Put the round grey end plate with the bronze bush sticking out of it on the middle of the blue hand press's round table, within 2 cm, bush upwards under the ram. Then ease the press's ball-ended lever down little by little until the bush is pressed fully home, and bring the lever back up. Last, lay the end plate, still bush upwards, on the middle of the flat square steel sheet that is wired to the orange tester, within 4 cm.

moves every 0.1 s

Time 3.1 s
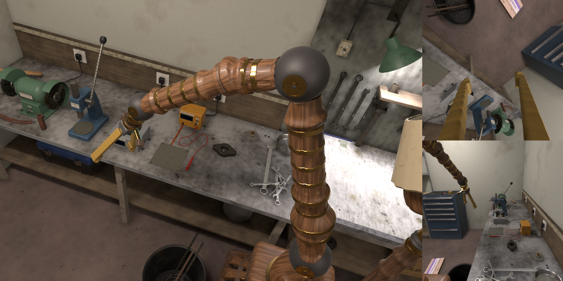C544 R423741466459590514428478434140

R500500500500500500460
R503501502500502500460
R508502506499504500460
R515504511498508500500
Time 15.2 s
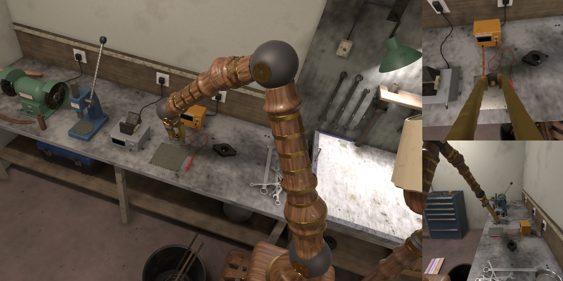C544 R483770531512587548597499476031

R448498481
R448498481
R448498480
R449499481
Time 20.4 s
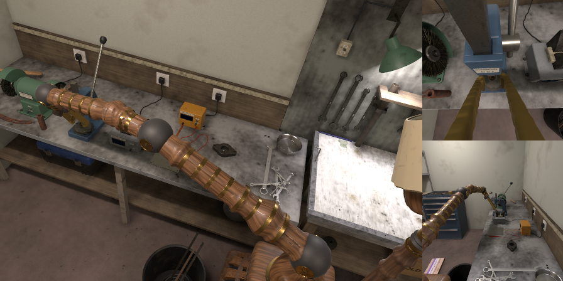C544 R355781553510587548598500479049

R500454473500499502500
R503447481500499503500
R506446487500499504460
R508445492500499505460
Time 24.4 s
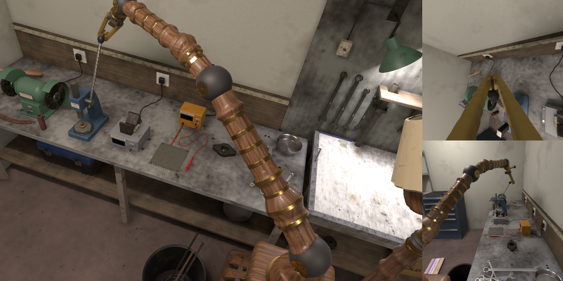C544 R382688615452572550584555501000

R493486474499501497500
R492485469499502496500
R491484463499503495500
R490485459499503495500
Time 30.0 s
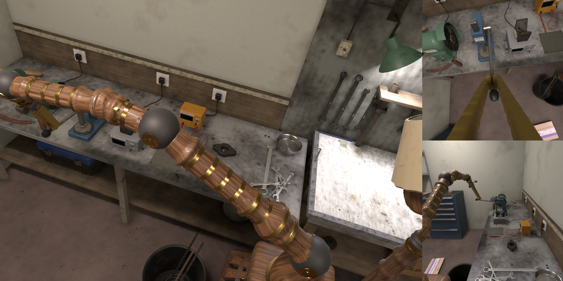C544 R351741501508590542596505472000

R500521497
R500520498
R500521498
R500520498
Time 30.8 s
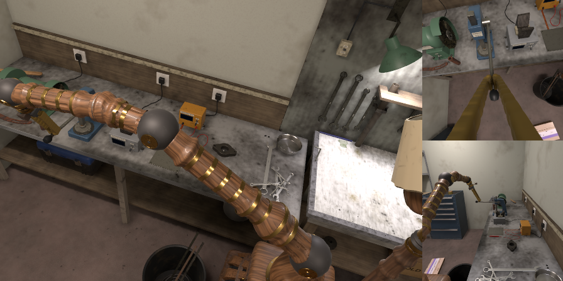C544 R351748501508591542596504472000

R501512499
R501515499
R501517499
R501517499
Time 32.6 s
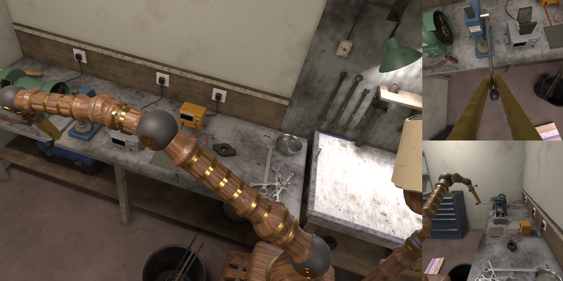C544 R351755500508591542596504472000

R497490486
R494490475
R491494467
R490503462
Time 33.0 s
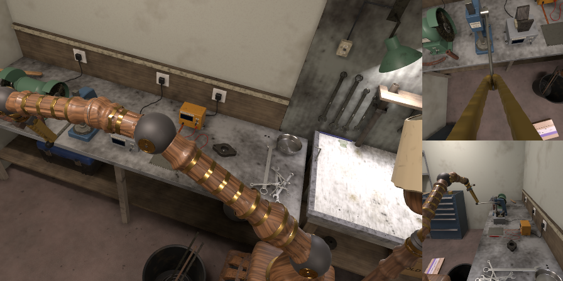C544 R348752491508591541596504472000

R491510465
R494521478
R498530492
R501534503
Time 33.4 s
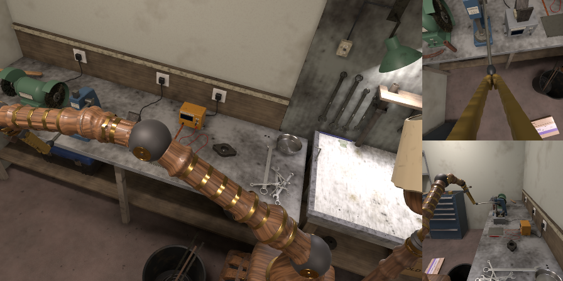C544 R345760481509590542596503472000

R502534508
R502524510
R502513510
R501496505
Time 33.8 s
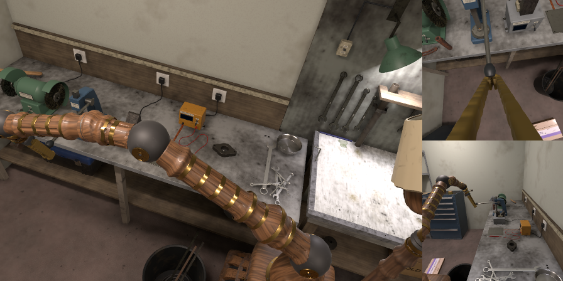C544 R346771484509591541596503472000

R500484502
R500474499
R500466501
R501459503
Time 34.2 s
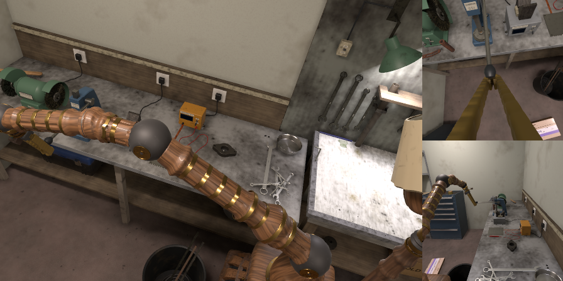C544 R346763484509591541596503472000

R501453506
R502449509
R503446513
R504445518500500501500
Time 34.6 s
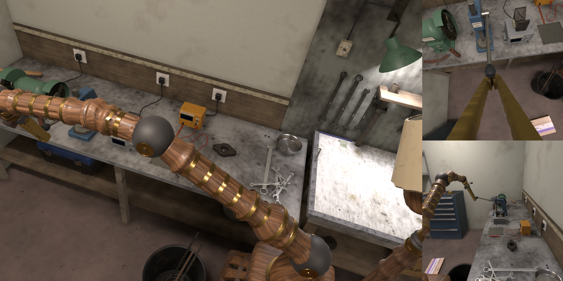C544 R346742486509591541596503472000

R505446522501499502500
R506448526501498503500
R507450530501498504500
R508453534501498504500
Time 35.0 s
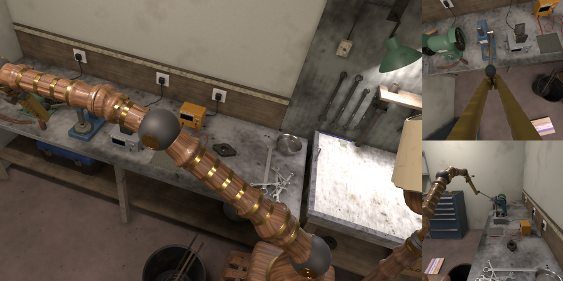C544 R349720495504590542596508474000

R509457538501498504500
R511460541501498504500
R512463544501498504500
R512467547501498503500
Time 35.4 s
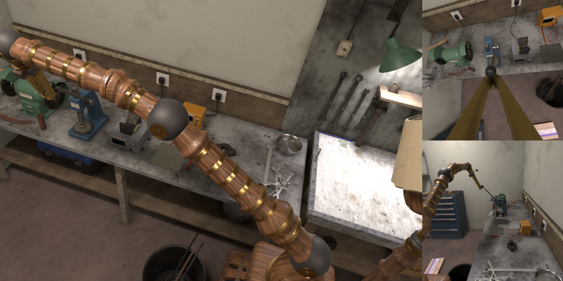C544 R353703510498590544596513477000

R513470549501499504500
R513474550501499504500
R514475551501498504500
R513479552501498504500
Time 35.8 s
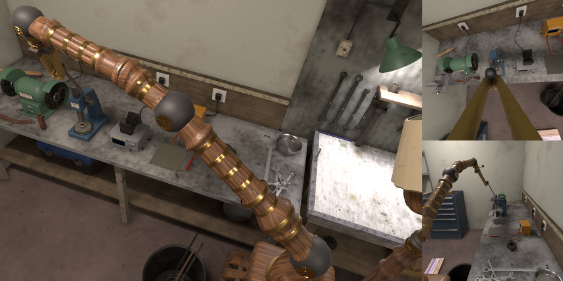C544 R359692530492589545596519480000

R514482553502498504500
R515488554502498504500
R516491555502498504500
R517496555501498504500
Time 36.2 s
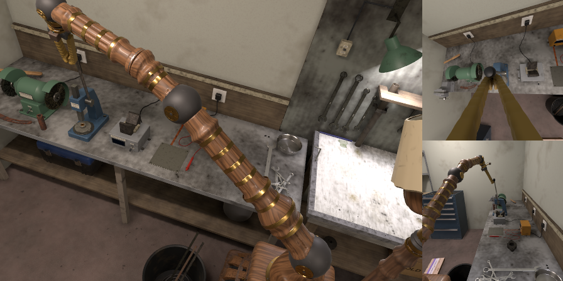C544 R365686551486587547596524483000

R518500554501498505500
R519505554502499505500
R518508553502498504500
R516512553502498504500
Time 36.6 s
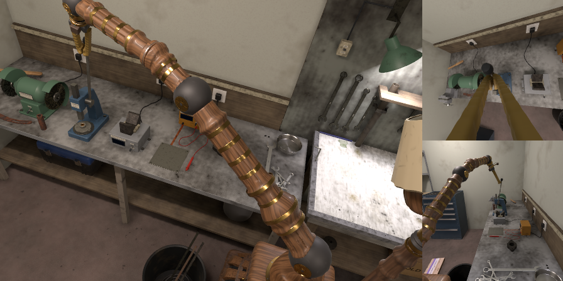C544 R374687573480586547594530486000

R514515552502498505500
R512516544502498504500
R509514534501499503500
R507512525501499502500
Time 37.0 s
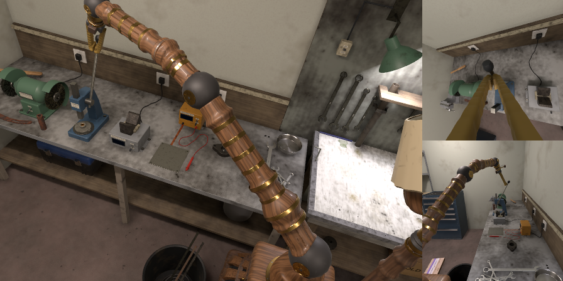C544 R379694591474584548593536489000

R504509518
R503506512
R502505509
R501503506
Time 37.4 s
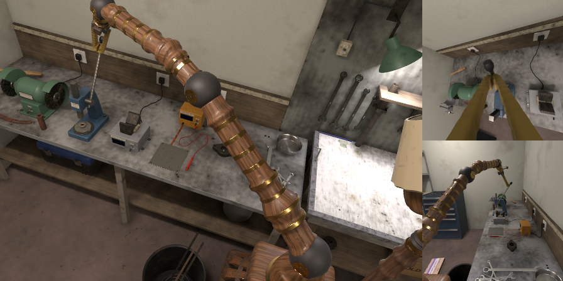C544 R381697597472583548592537490000

hold
hold
R498500495
R496499488500500500540
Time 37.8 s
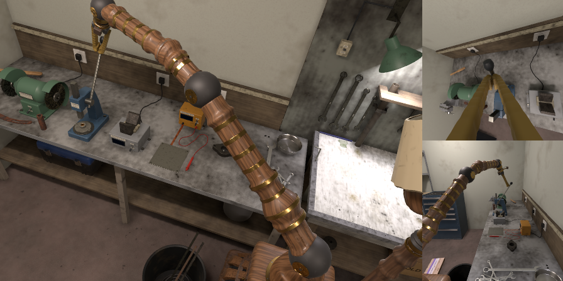C544 R381697596472583549592537490000

R492498475500500500540
R489498464500500499540
R486501456500500498540
R484509453500501496540
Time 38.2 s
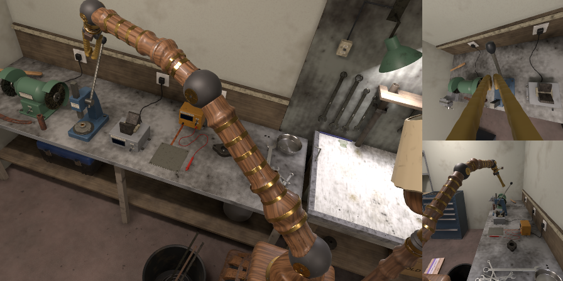C544 R376697583474583549593536490005

R483511451500501495540
R482514451499501494540
R483515453499501494538
R483518455500501494500
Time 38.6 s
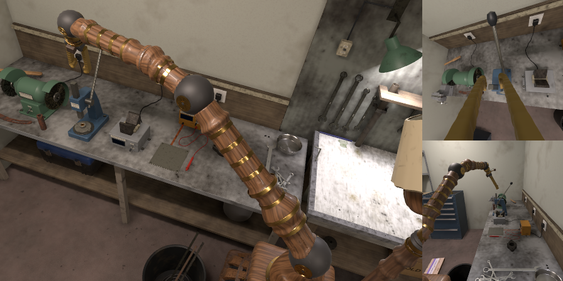C544 R367704561482585549595527488044

R483524458500500494500
R483532463499500494500
R486539470499502493500
R487543476499502493500
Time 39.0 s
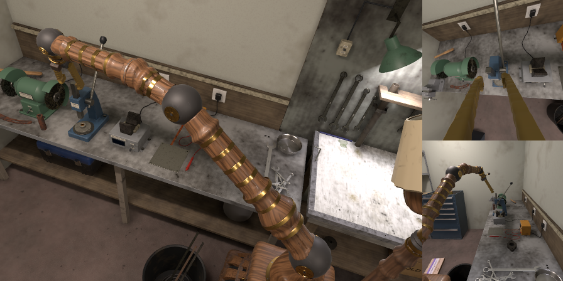C544 R360719546491587549597518486060

R489548483499502493500
R491549490500503494500
R493552495500503494500
R494552498500502495500
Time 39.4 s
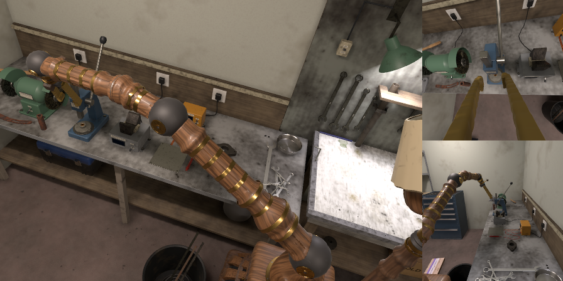C544 R356740542500587549598509483060

R494552499500502495500
R494552501500502495500
R496552504500502495500
R498550507500502495500
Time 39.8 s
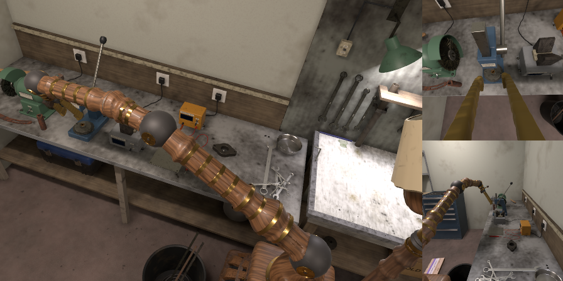C544 R354763543508587548598502480060

R499546511
R501540514
R502526512
R501516508
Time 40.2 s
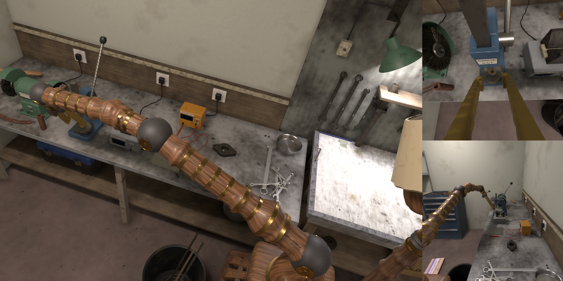C544 R354778548510587548598500479060

R500505503
R500502501
hold
hold
R501503505
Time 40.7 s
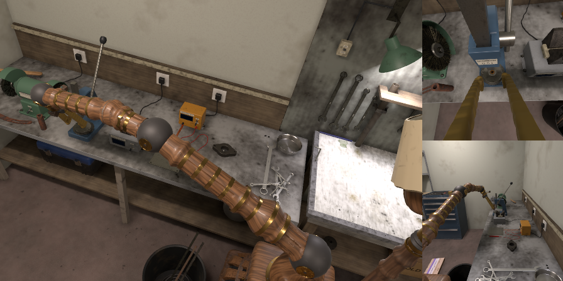C544 R354779549510587548598500479060

R502508511
R504515519
R504519525
R504519524
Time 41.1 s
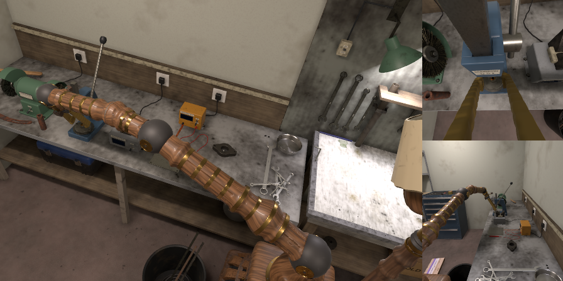C544 R356784556510587548598500479060

R503517517
R502513510
R502511508
R501506504
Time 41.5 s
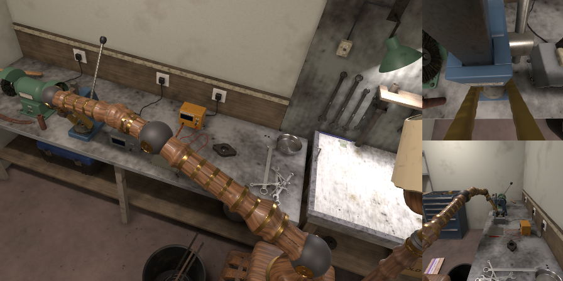C544 R357791562510587548598500479060

hold
R500499500
R500500500500500500460
R500500500500500500460
R500500500500500500460
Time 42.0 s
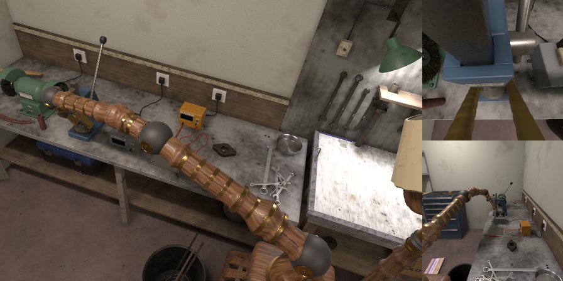C544 R357791562510587548598500479057

hold
R500500500500500500460
R500500500500500500460
R501500500500500500462
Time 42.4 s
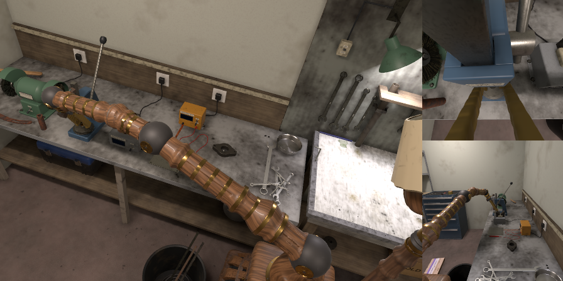C544 R357791562510587548598500479032

hold
hold
R500500500
hold
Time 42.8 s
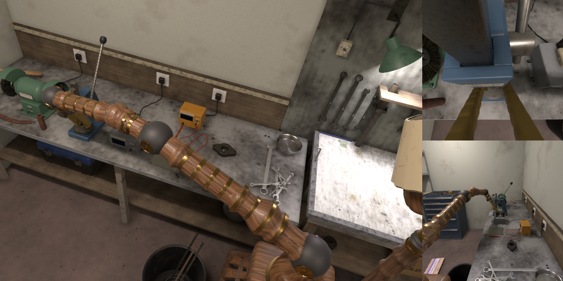C544 R357791562510587548598500479031

hold
hold
hold
R499497497
R498495491
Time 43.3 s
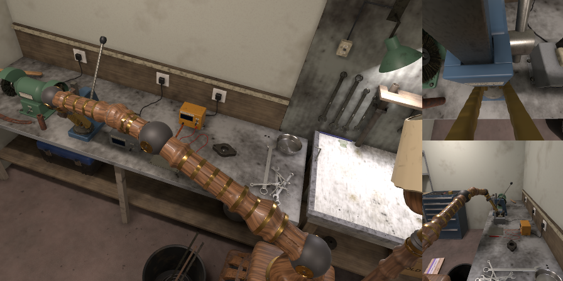C544 R357791561510587548598500479031

R497494481
R496495471
R496490462
R499486459
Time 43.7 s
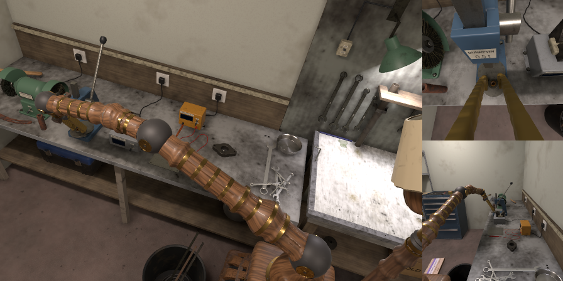C544 R355788548510587549598500479031

R509481461499499500500
R519480465499497500500
R529478471499496500500
R536480476498495499500
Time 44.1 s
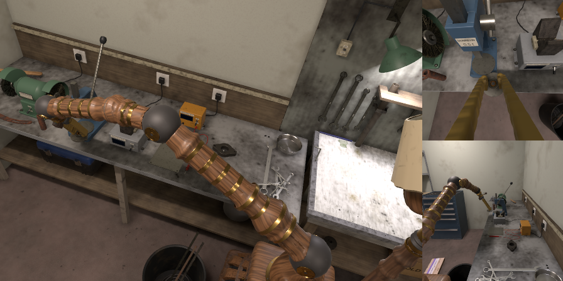C544 R364780534507586550599501484031

R541481481498494499500
R547482483498494499500
R550483485499494499500
R552486487499494499500
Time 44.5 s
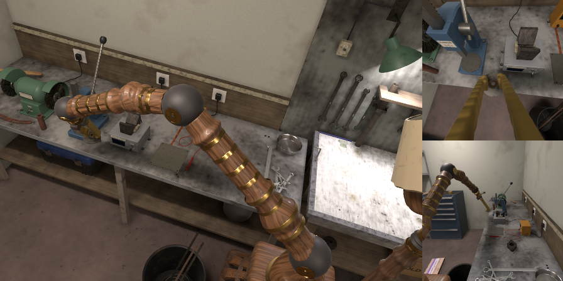C544 R383774526502586550600501495031

R554490490499493499500
R555492493499492499500
R555494494499492499500
R555495494499493499500
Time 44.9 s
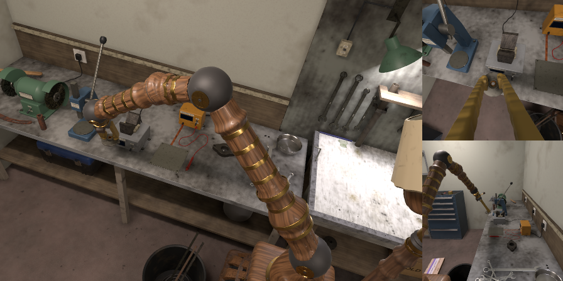C544 R404771523496586550600501506031

R555497496499493498500
R555497497499493498500
R555499497499493499500
R556500499499492499500
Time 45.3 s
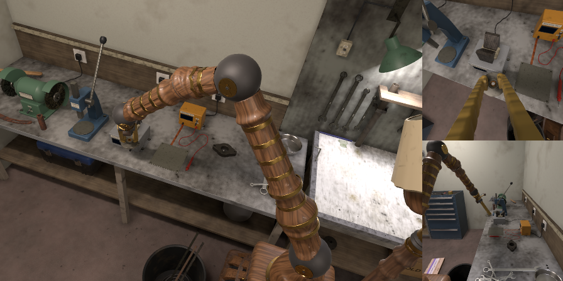C544 R430771520490587549598501519031

R555503501499492499500
R555506504499493499500
R553511506500494499500
R551516510500495499500
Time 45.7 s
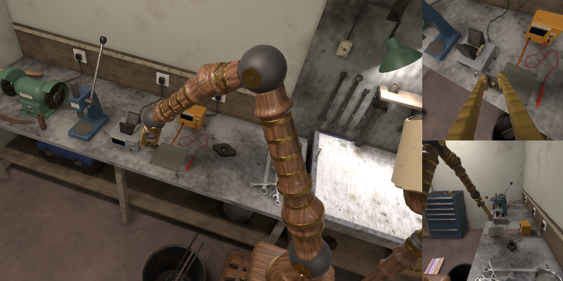C544 R454775521484587547596501530031

R548521515500496498500
R544525520500496498500
R538530521500496499500
R530533517500497500500
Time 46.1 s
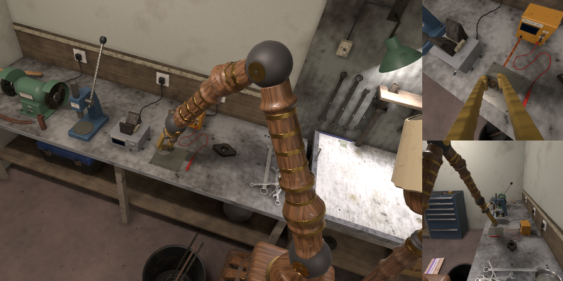C544 R472787529482587546593501536031

R520533511500498499500
R511530505
R504523503
R501515501
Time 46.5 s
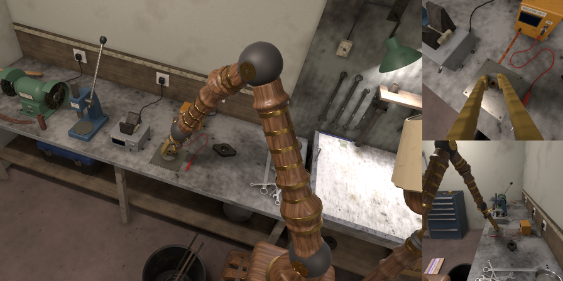C544 R476797531482587545593500537031

R501509500500500500518
hold
R500501500
hold
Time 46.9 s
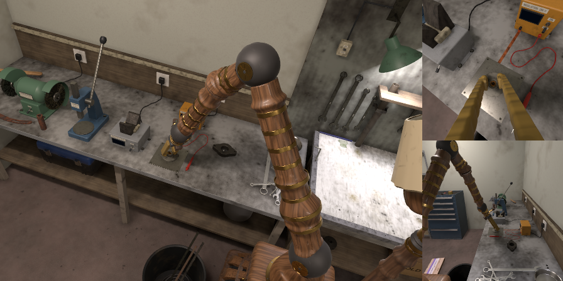C544 R476800531482587546593500537032

hold
hold
hold
hold
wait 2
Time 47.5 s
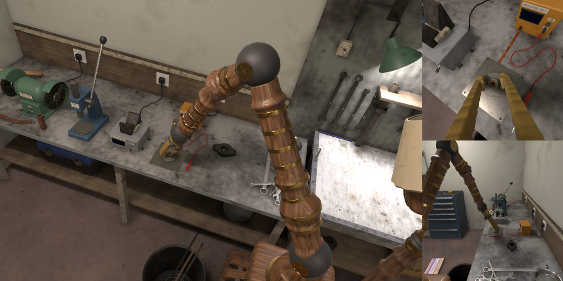C544 R476800531482587545593500537049

R501496497500500500535
R503490494
R505480490
R507471486
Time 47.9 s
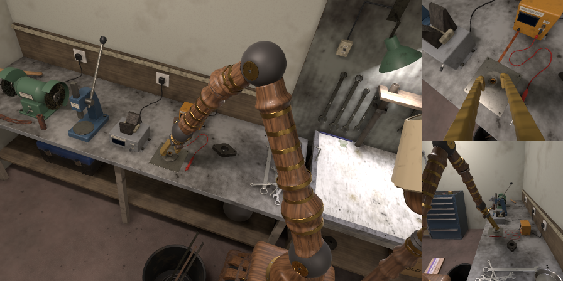C544 R477794528482587546593500537054

R508464481
R509460479
R509463480500500500500
R507468483
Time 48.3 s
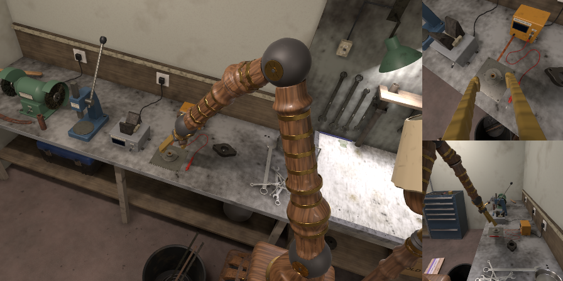C544 R481778519482587546593500537084

R505478488
R503487493
R502494497
hold
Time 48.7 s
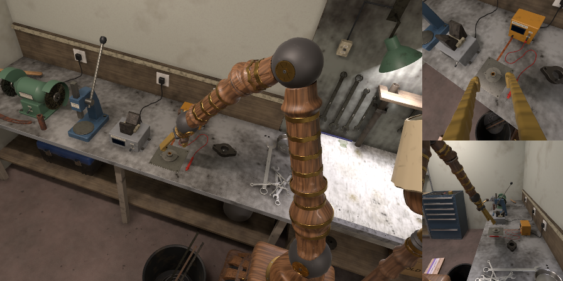C544 R482773517482587546593500537084

hold
hold
hold
hold
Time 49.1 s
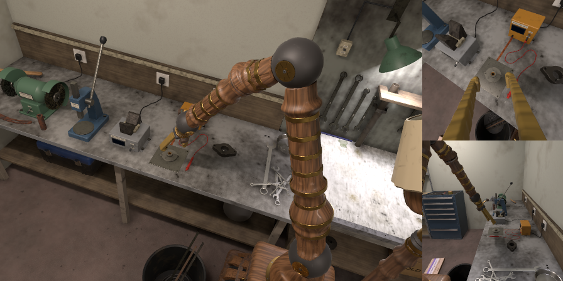C544 R482773517482587546593500537084

hold
hold
hold
hold
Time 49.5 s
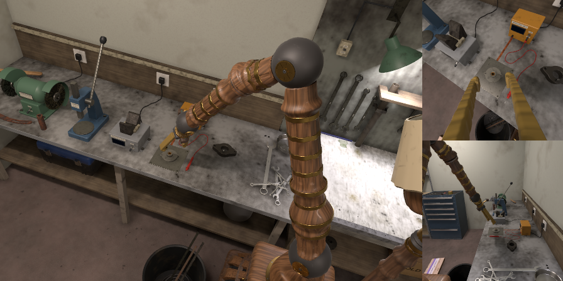C544 R482773517482587546593500537084

done
